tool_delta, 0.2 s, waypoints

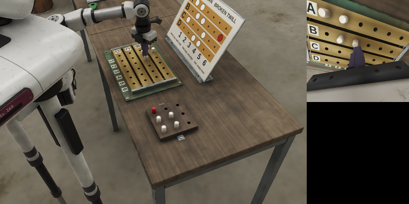R -78 782 1096, 0 100 -1, 78 0 -63, 0. Base. Camera 1722, -4 71 70, 100 5 0

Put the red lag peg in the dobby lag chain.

R473528491500501500533 B500500500
